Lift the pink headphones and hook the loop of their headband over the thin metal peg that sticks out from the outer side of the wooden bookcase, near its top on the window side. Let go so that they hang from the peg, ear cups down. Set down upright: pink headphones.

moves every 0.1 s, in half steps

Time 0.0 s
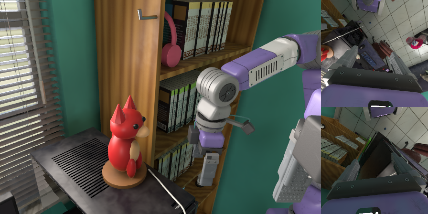C528 R535608371500600500505500400094e602531399 L539551285500600500505500400094e603530274

hold
R498494506501502503500
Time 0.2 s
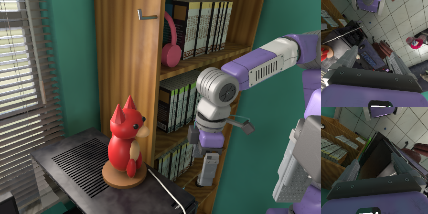C528 R535608371500600500505500400094e602531399 L539551285500600500505500400094e603530274

R495484513504504508495
R493468525505508515500
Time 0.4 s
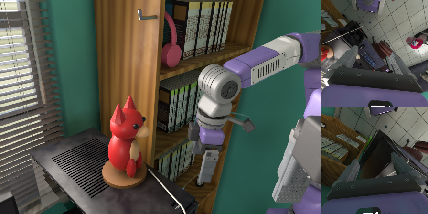C528 R535606373498600501503501400094e604531399 L539551285500600500505500400094e603530274

R489456536507512522492
R486444546510516527500
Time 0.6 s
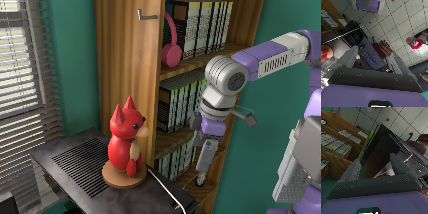C528 R533600378488599505497504400086e609530400 L539551285500600500505500400094e603530274

R484438552511516529496
R483436553511516529500
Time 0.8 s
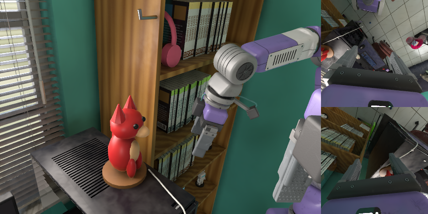C528 R531593383477597510491508401082e614530401 L539551285500600500505500400094e603530274

R482436555511518529497
R484434556511518529500
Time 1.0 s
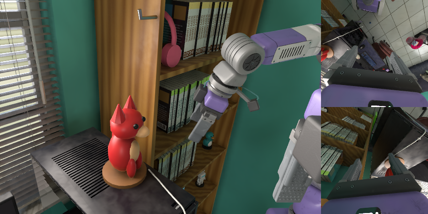C528 R529586389467593515483510402079e619530402 L539551285500600500505500400094e603530274

R485434554513518530496
R485434554513518530500
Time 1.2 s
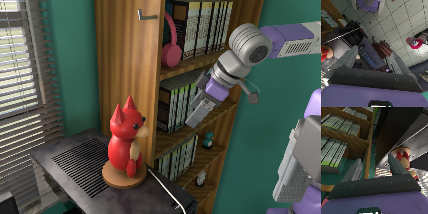C528 R528579395458588522475512404075e623530403 L539551285500600500505500400094e603530274

R485434554510518531496
R484432556510518531500
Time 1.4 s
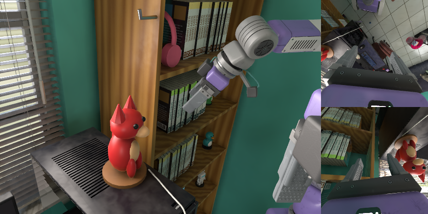C528 R526574400452584526469512406071e627530403 L539551285500600500505500400094e603530274

R485432554513516530497
R487432555513516530500
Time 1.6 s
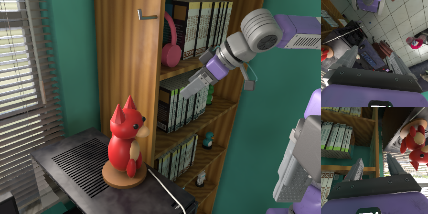C528 R524564407443575535460512409068e630531403 L539551285500600500505500400094e603530274

R487432555511518529496
R487432555511518529500
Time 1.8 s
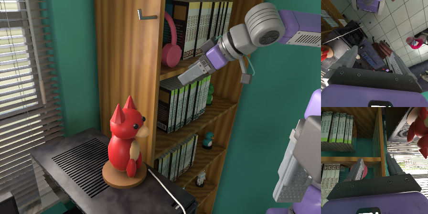C528 R523559412439569540455511412064e632531403 L539551285500600500505500400094e603530274

R487430555512518532496
R489430555512518532500
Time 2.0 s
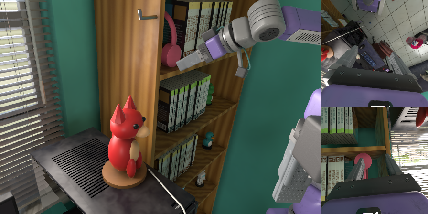C528 R522549419434557548446508416060e633531402 L539551285500600500505500400094e603530274

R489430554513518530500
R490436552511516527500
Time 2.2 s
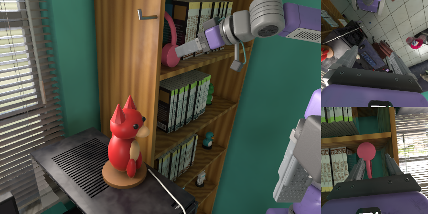C528 R520542425431547555440505420060e633531402 L539551285500600500505500400094e603530274

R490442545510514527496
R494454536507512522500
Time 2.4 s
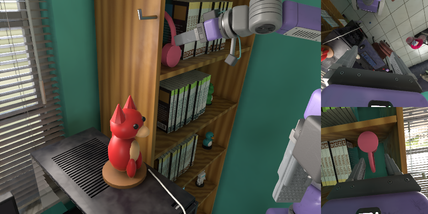C528 R520537429430541559436503423056e633530401 L539551285500600500505500400094e603530274

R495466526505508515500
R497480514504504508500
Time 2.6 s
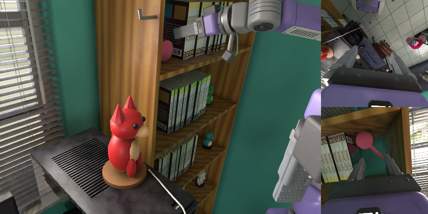C528 R519533432430535562434500425056e633530401 L539551285500600500505500400094e603530274

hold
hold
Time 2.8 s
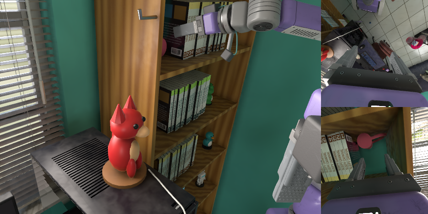C528 R519532432430534562433500425056e633530401 L539551285500600500505500400094e603530274

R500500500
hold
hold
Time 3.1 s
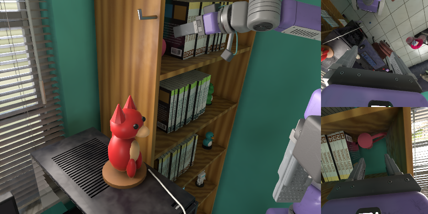C528 R519532432430534562434500425056e633530401 L539551285500600500505500400094e603530274

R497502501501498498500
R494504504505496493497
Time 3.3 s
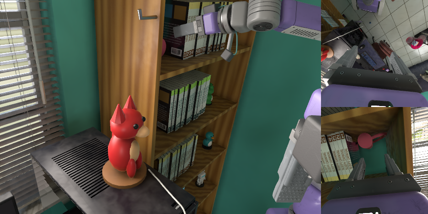C528 R519532432430535562434501425056e633530401 L539551285500600500505500400094e603530274

R489508507509490486500
R484510509511486481500
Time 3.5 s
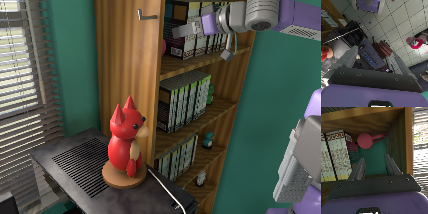C528 R518533433429536561437506423056e632530401 L539551285500600500505500400094e603530274

R481512510513482477500
R479514512515480476495
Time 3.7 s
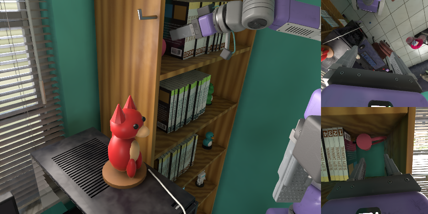C528 R516534434429539558443515419053e630530402 L539551285500600500505500400094e603530274

R479514512516478474500
R479514512516478474500
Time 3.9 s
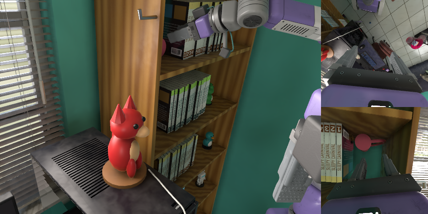C528 R513536436428543555451525416048e628530402 L539551285500600500505500400094e603530274

R479514512516478474500
R480514514518480474496
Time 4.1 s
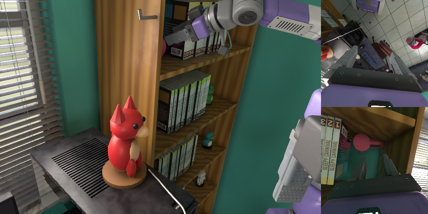C528 R511537437428547551461534414048e625530403 L539551285500600500505500400094e603530274

R480514514518480473500
R479514512516480472497
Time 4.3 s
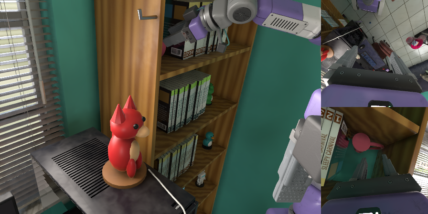C528 R509539438429550549471544415044e622530403 L539551285500600500505500400094e603530274

R479516512516478474500
R481516512516478474500
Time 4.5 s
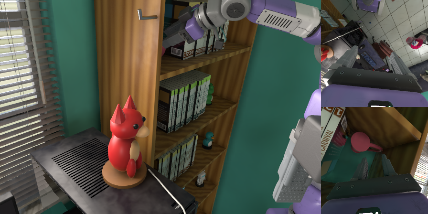C528 R506541439431555547483551416041e618530404 L539551285500600500505500400094e603530274

R482514515516480474500
R480514514516480474495
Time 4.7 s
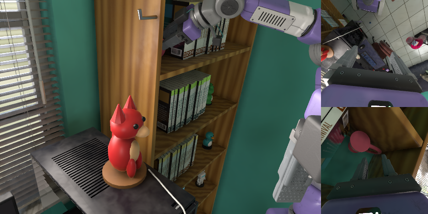C528 R504542441433559545495557418041e614531404 L539551285500600500505500400094e603530274

R480514514516478472500
R481514512516478472500
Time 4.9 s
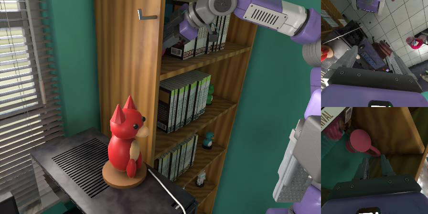C528 R503543442435562544504561420036e610531404 L539551285500600500505500400094e603530274

R480514514518480474500
R482514515518480474495
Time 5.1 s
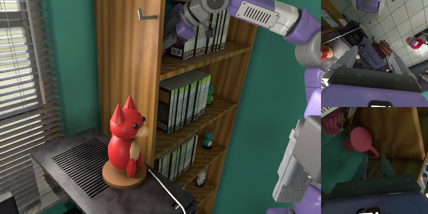C528 R500545444438566542520565427036e605532404 L539551285500600500505500400094e603530274

R482514515516478474500
R480514514516478474500
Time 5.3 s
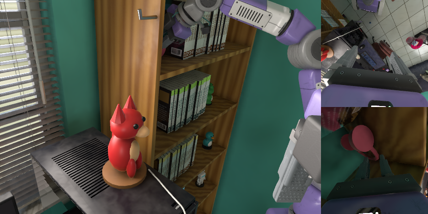C528 R498547445442570542532567433031e600534404 L539551285500600500505500400094e603530274

R480516514515480476500
R480516514514482478500
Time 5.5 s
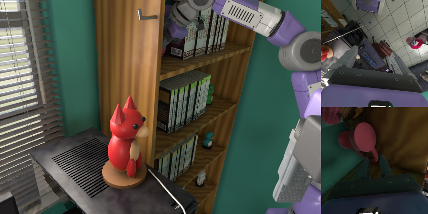C528 R496548447445573541543567440031e594536404 L539551285500600500505500400094e603530274

R481520517510488483500
R481524517505494491500
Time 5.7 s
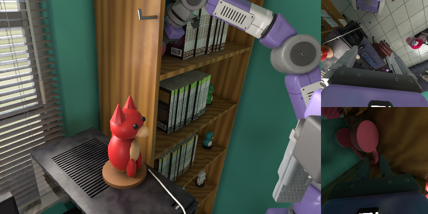C528 R494550448448575542551566445031e589538404 L539551285500600500505500400094e603530274

R487520512
R494508506
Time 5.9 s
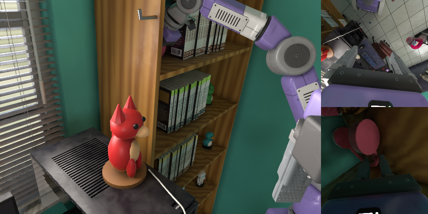C528 R492553450449575542552566446031e588539404 L539551285500600500505500400094e603530274

R499500502500500500500
hold
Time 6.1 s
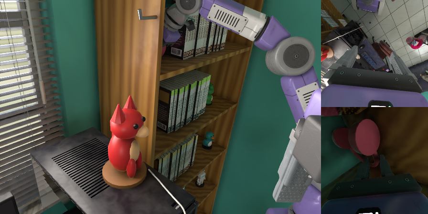C528 R492553450449575542552566446031e587539404 L539551285500600500505500400094e603530274

hold
R497506501
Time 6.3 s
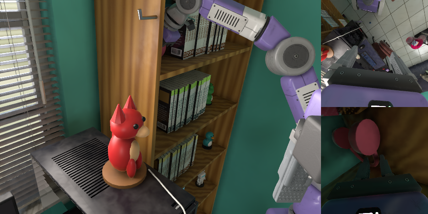C528 R492553450449575542553566446031e587539404 L539551285500600500505500400094e603530274

R494512506
R490518509
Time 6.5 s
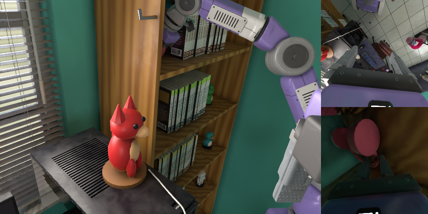C528 R492554450449575542553566446031e587539405 L539551285500600500505500400094e603530274

R490520509
R494514506
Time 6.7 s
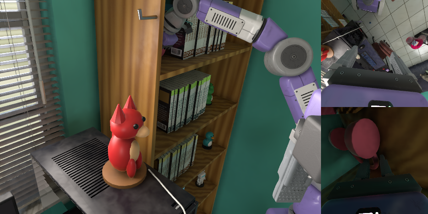C528 R490556452449575542552566446031e587540405 L539551285500600500505500400094e603530274

hold
hold
